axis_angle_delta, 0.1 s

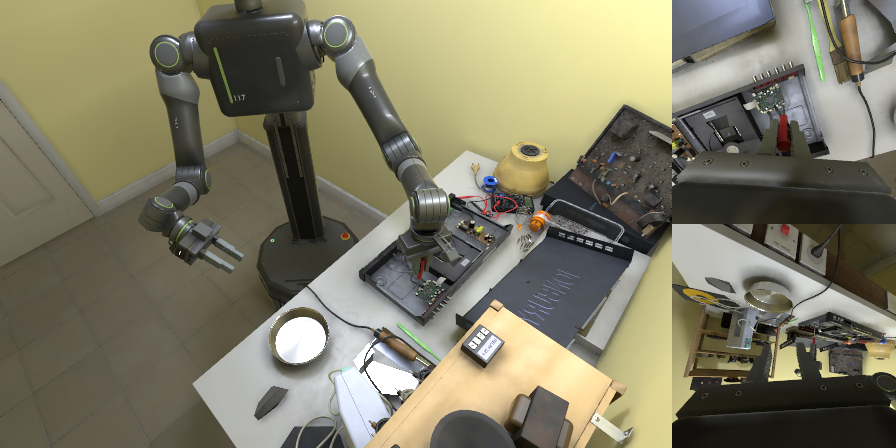R 598 -51 191, 34 79 -51, -94 27 -19, 35. L 597 400 128, 0 0 -100, 31 -95 0, 16. Camera 1127 253 846, -70 -6 -72, 0 100 -9

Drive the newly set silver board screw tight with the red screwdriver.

right position: 0.0 0.0 0.0; rotation: 1.00 0.06 0.01 0.1
left position: 0.1 0.0 -0.1; rotation: -0.06 0.12 -0.99 0.5; gripper: 0.0
